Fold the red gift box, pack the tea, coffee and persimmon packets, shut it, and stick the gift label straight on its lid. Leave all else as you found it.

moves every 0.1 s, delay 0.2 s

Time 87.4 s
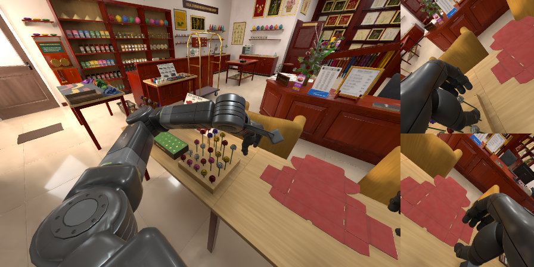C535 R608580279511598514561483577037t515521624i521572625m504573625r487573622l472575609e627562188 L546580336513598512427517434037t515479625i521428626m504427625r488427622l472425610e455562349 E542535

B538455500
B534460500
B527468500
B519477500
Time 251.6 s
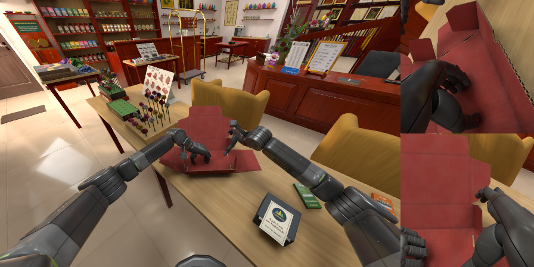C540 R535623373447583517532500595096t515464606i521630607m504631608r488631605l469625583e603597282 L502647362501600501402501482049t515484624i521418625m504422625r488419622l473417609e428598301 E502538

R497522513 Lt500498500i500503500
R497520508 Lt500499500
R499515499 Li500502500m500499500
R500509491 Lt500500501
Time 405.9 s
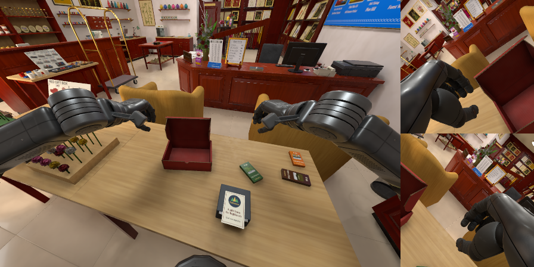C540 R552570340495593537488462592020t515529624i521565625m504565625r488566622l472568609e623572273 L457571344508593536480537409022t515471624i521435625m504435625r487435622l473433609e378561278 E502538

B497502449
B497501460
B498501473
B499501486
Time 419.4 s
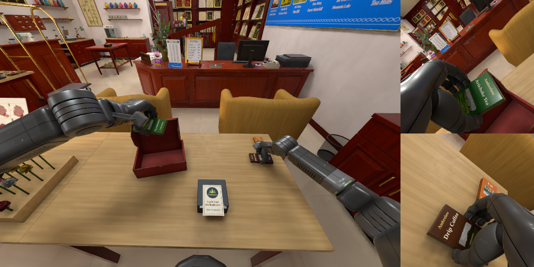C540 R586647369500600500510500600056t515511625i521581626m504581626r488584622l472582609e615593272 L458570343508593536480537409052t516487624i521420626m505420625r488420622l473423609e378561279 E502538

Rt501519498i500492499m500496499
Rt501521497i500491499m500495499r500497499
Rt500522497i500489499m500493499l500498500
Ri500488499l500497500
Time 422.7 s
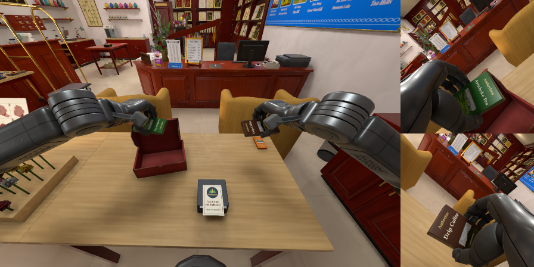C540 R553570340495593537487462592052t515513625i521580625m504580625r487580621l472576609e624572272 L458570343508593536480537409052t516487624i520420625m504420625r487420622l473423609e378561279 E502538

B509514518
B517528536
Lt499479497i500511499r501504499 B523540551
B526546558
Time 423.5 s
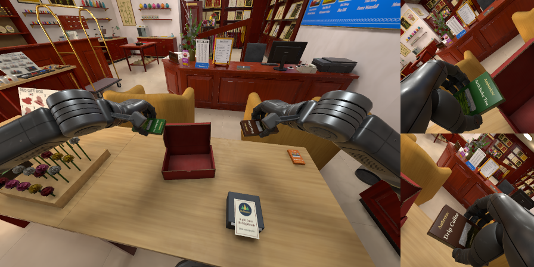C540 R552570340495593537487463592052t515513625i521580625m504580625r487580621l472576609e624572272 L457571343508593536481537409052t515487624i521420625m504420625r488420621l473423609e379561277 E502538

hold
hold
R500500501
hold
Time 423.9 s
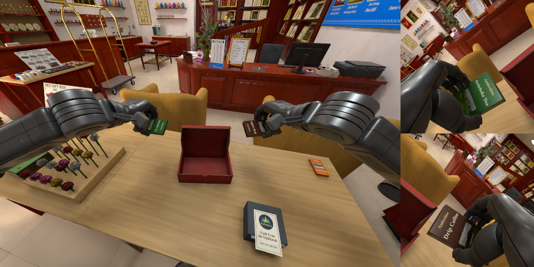C540 R554570339495593537487463592052t515513625i521580625m504580625r487580621l472576609e626572270 L459570342508593537480537409052t515487624i521420625m504420625r488420621l473423609e380561279 E502538

hold
hold
hold
hold
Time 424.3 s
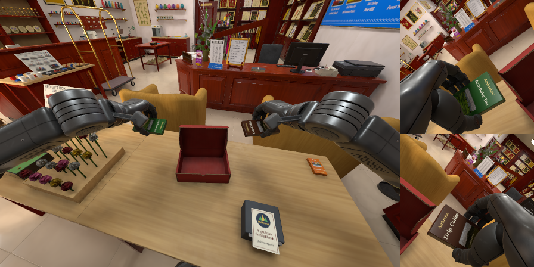C540 R553571340495593537487463592052t515513625i521580625m504580625r487580621l472576609e624572272 L458571343508593536480537409052t515488624i521420625m504420625r488420621l473423609e379561278 E502538

L519510496498500501500
L536523495495499501500
L549531494493499501500
L550531495493499501500
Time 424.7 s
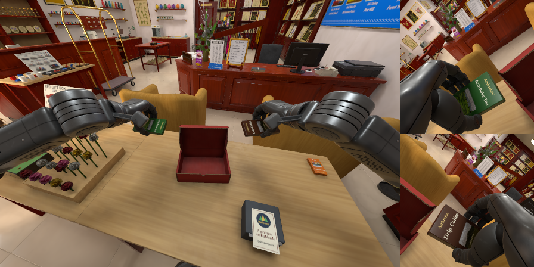C540 R553570340495593537487463592052t515513625i521580625m504580625r487580621l472576609e624572272 L460571343508593536480537409052t515487624i521420625m504420625r488420621l473423609e379562280 E502538

L549530494493499502500e544510537
L548530492494499502500e544510533
Rt501521497i499489499 L547529492494499501500e544510528
L547530493494499501500
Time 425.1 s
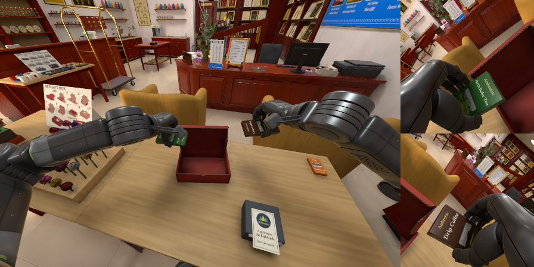C540 R553571340495593537487463592052t515513625i521580625m504580625r487580621l472576609e623572272 L479584340506596527481527406052t515487624i521420625m504420625r488420621l473423609e395567295 E502538

L545532496493499501500
L542535500493499502500
L533539509492499501500
L522543517491499501500
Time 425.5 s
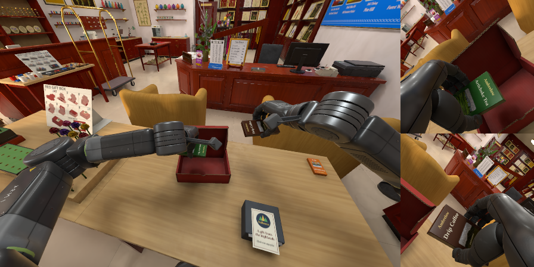C540 R553571340495593537487463592052t515513625i520580625m504580625r487580621l472576609e623572272 L497597338503598518482518403052t515488624i521420625m504420625r488420621l473423609e413572305 E502538

L510546525491500501500e513516500
L503545527492500501500e508514499
L499542523494500501500e505515497
L499542516e504517495
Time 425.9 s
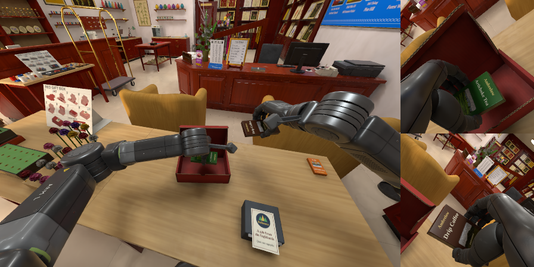C540 R553571340495593537487463592052t515513625i520580625m504580625r487580621l472576609e623572272 L507614343501600506483506402052t515487624i521420625m504420625r488420621l473423609e424579308 E502538

L499539510
L498539507
L498535505500500499500t501478497i501510499m500507499r500503500
L498531504
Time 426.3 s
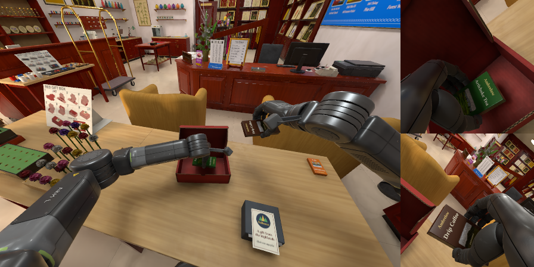C540 R553571340494593537487463592052t515513625i520580625m504580625r487580621l472576609e623572272 L508631351499600500483500402052t515487624i521420625m504420625r488420621l473423609e426585306 E502538

L499524502
L499518500
L499509499
hold
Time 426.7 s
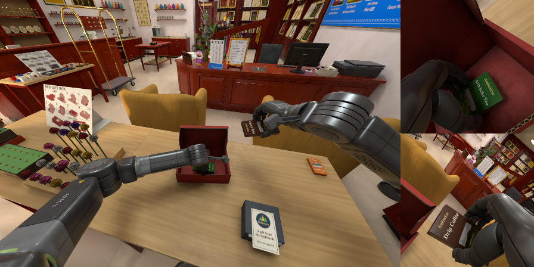C540 R553571340495593537487463592052t515513625i520580625m504580625r487580621l472576609e623572272 L508644353500600499483499402052t516487624i522420625m504420625r488420622l473423609e427591304 E502538

hold
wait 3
L498498500
hold
hold
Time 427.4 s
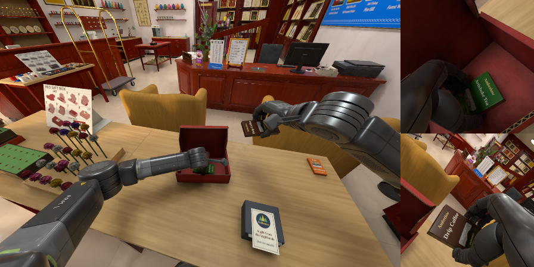C540 R553571340494593537487463592052t515513625i520580625m504580625r487580621l472576609e623572272 L507646353500600500483500401052t516487624i522420625m504420625r488420622l473423609e427593303 E502538

hold
Lt500484498i499508499m500505499r500502500
Rt500521497r501498500 Lt500495500i500503500m500502500r500501500
Lt500501500i500499500m500499500r500499500l500499500
Lt500501500l500498500
Lt500501500i500498500m500498500r500498500l500497500
Lt500501500i500498500m500497500r500497500l500497500
Lt500505500i500494500m500494500r500494500l500493500
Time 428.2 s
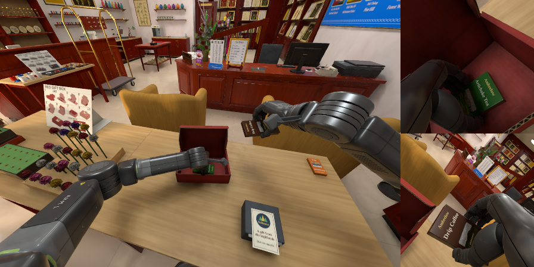C540 R553571340494593537487463592052t515513625i520580625m504580625r488580621l472576609e623572272 L507646353500600500483500401057t516490625i521419625m504419625r488419622l473422609e427593303 E502538

Lt500507500i500493500m500493500r500492500l500490500
Lt500505500
hold
Ll500497499
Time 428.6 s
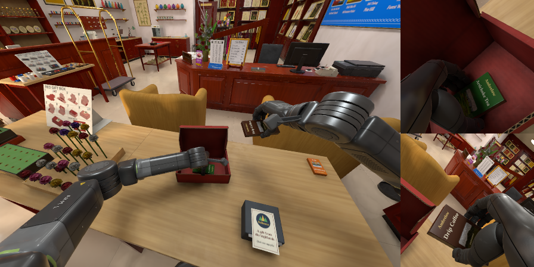C540 R553571340494593537487463592052t515513625i520580625m504580625r488580621l472576609e623572272 L507646353500600500483500401068t516495625i521412625m504412625r488412622l472412609e427593303 E502538

hold
L499496499
L499481498e498489505
L499464497e496482508
L499452496e496478509
L498450494e496478508
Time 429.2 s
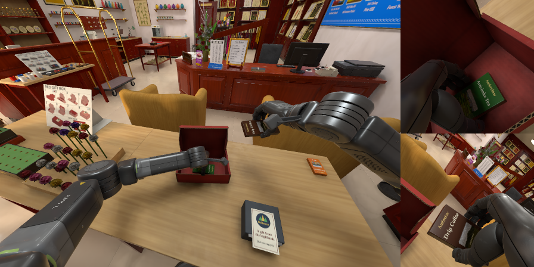C540 R553571340494593537487463592052t515513625i520580625m504580625r488580621l472576609e623572272 L507644353500600500483500401071t515496625i521411625m504411625r488410622l473408608e427591304 E502538

L493451489502500500500e491478505
L486453484503500500500
L477457476505500499500
R495501499 L469459471507500499500
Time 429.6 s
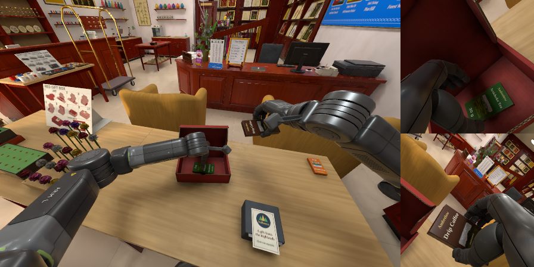C540 R553570340494593537487463592052t515513625i520580625m504580625r488580621l472576609e623572272 L506625350500600501483501401071t516496625i521411625m504411625r488410622l473408608e424582306 E502538

R480511498497500499500 L463461471508500498500
R462523496495501499500 L461460477509501498500
R451530496493501499500 L460460487508501499500e460480483
R448532496493501499500 L458459495508501499500e460477480
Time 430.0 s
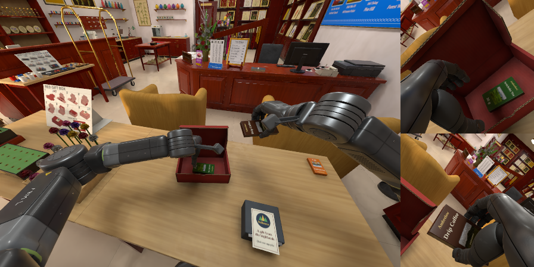C540 R551572340495593536487464592052t515513625i520580625m504580625r488580621l472576609e621573274 L496609341502599510483511402071t516496625i521411625m504411625r488410622l473408608e412577304 E502538

R449532496493501499500 L458457501508501499500
R450532495493501499500 L459458503508501498500
R451531495493501499500 L460457504508502498500
R452532496493501499500 L459457504508502499500
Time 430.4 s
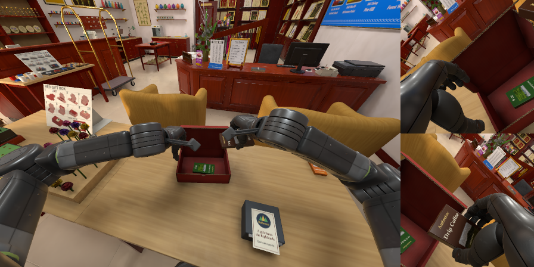C540 R532585338496596527488473596052t515513625i520580625m504580625r488580621l472576609e607579288 L480593339504597522482522404071t516496625i521411625m504411625r488410622l473408608e396569296 E502538

R456536501492501499500i500489499r499498500e460513516 L459457505508502499500
R462539507491500499500 L462460504508501499500
R475543517491500499500 L476473503
R486547524490500499500 L490488501502500499500
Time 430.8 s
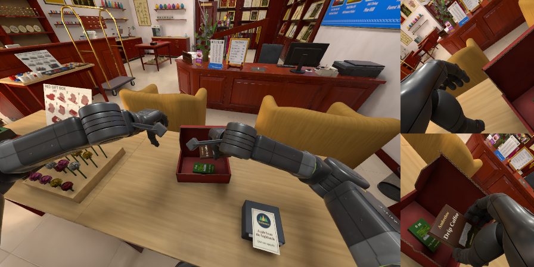C540 R513599337498599517489483598052t515513625i520580626m504580625r488580621l472576609e590585297 L464577341507594532480533408071t516496625i521411625m504411625r488410622l473408608e383563284 E502538

R497547528492500499500
R501546527493500500500
R502544520496500500500e497513495
R502541513e498513494 L501499498
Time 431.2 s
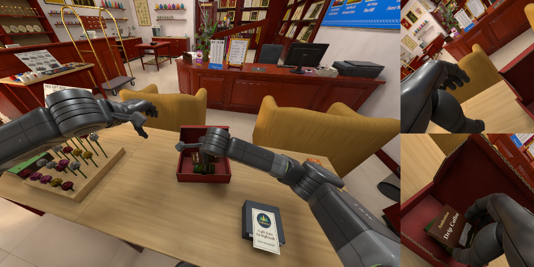C540 R506617345500600504489496599052t515513625i521580626m504580625r487580622l472576609e582591298 L458570343508593536480537409071t516496625i521411625m504411625r488410622l473408608e379561278 E502538

R501536508e499513493
R502533505e499513493
R502526503
R502520501
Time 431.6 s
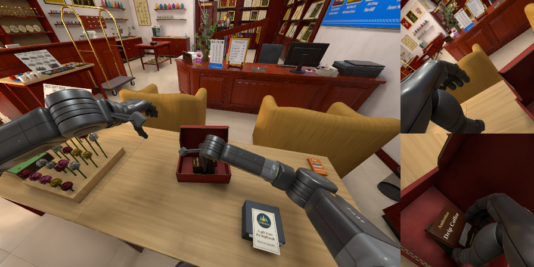C540 R506634352500600499489501599052t515513625i521580626m504580625r487580622l472576609e581596295 L458570342508593536480537409071t516496625i521411625m504411625r488410622l473408608e378561278 E502538

R501510500
hold
hold
hold
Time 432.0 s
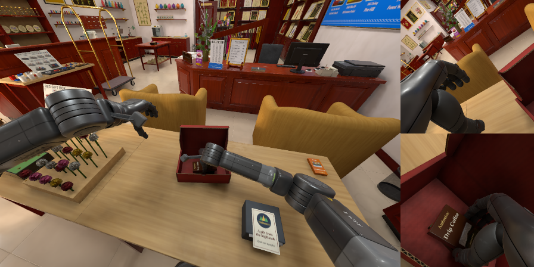C540 R506642353500600500489500599052t515513625i521580626m504580625r487580622l472576609e580599293 L458570342508593536480537409071t516496625i521411625m504411625r488410622l473408608e378561278 E502538

hold
hold
L503499499
R502498500
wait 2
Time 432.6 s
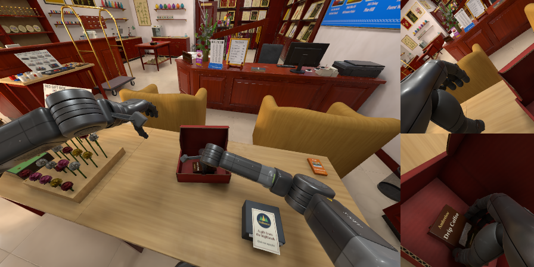C540 R506642353500600500489500599052t515513625i521580626m504580625r487580622l472576609e580599293 L459570342508593536480537409071t516496625i521411625m504411625r488410622l473408608e379561278 E502538

hold
R500499499t500517497i500491499m500495499
Rt500507500i500497500m500498500r500499500
Rt500499500i500501500m500501500r500501500
R501499499t500499500i500501500m500501500l500502500
Rt500499500i500502500m500502500r500502500l500503500
Rt500498500i500502500m500502500r500503500l500504500
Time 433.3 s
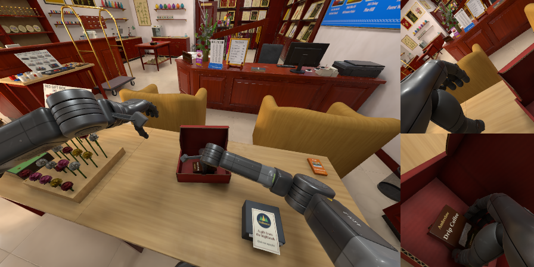C540 R506642353500600500489500599055t515511625i521581626m504581626r487581622l472576609e581599293 L459570342508593536480537409071t516496625i521411625m504411625r488410622l473408608e379561279 E502538

Rt500495500i500505500m500505500r500506500l500506500
Rt500493500i500507500m500507500r500508500l501511500
Rt500495500
hold
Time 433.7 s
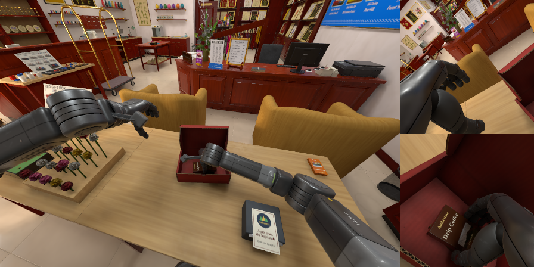C540 R506642353500600500489500599063t515507625i521585626m504585626r487586622l472583609e581599293 L459570343508593536480537409071t516496625i521411625m504411625r488410622l473408608e379561279 E502538

R501499499l500502499
hold
R501497499
R501484497
R501467496
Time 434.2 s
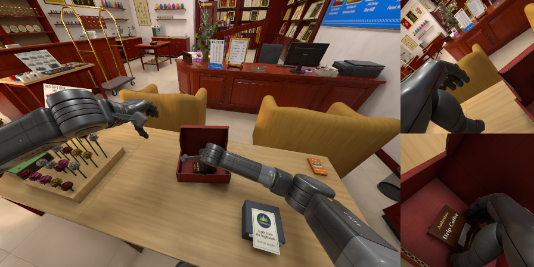C540 R506642353500600500489500599071t515504625i521590626m504589626r487590622l473589609e581599293 L459570343508593536480537409071t516496625i521411625m504411625r488410622l473408608e379561279 E502538

R501455495
R503453493
R509455487502500500500e512482505
R517457479504500500500e521484500
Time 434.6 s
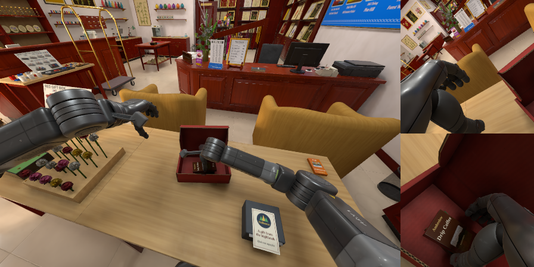C540 R506632352500600500489500599071t515504625i521590626m504589626r487590622l474588609e581596295 L459570342508593536480537409071t516496625i521411625m504411625r488410622l473408608e379561279 E502538

R526460473507500501500e530487494
R531463469507500501500 L502499498
R534464472508500501500
R535462477508499501500
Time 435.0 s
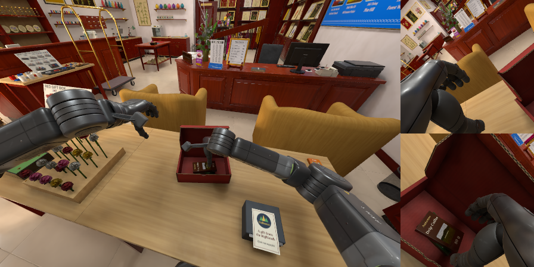C540 R512615345499600506489494599071t515504625i521590626m504589626r487590622l474588609e588590295 L459570343509593536480537409071t516496625i521411625m504411625r488410622l473408608e379561279 E502538

R537460487508499501500
R539459494508499501500
R539460499508499501500
R539460501508499501500e535478478
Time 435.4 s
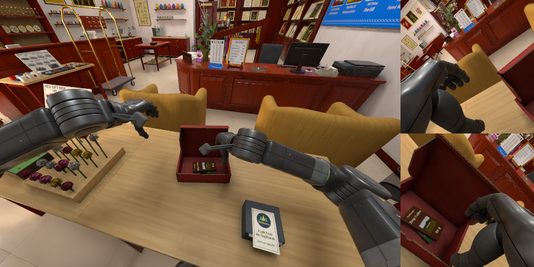C540 R525601337498598517489483598071t515504625i521590626m504589626r487590622l474588609e602585290 L459570342508593536480537409071t516496625i521411625m504411625r488410622l473408608e379561279 E502538

R540459502508500501500
R539459502508500501500
R538460501507499501500
R537461502507499501500
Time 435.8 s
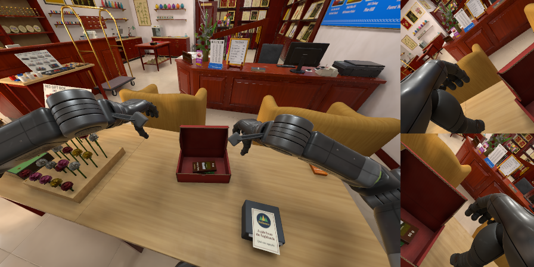C540 R540585337496596528488472595071t515504625i521590626m504589626r487590622l474588609e615577281 L459570342508593536480537409071t516496625i521411625m504411625r488410622l473408608e379561279 E502538

R525473501505499501500
R511487500503500500500
hold
hold
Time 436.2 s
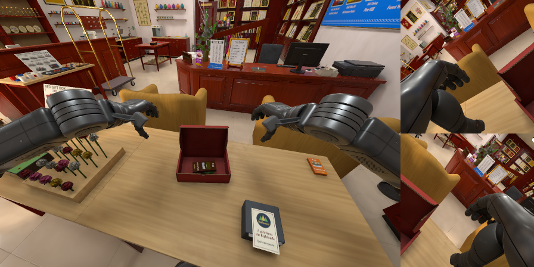C540 R553571339495593537488463592071t515504625i521590626m504589626r487590622l474588609e624571272 L459570343508593536480537409071t516496625i521411625m504411625r488410622l473408608e378561279 E502538

hold
hold
hold
R499500499
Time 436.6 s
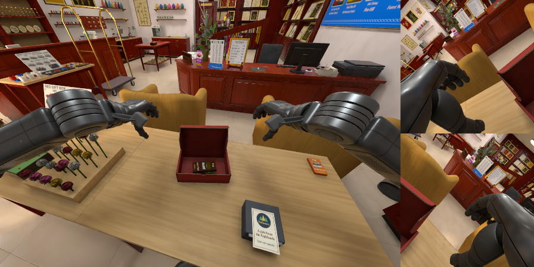C540 R554570339495593537488462592071t515504625i521590626m504589626r487590622l474588609e624571271 L459570342508593536480537409071t516496625i521411625m504411625r488410622l473408608e378561279 E502538

hold
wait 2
B500500504
B500501516
B501502533
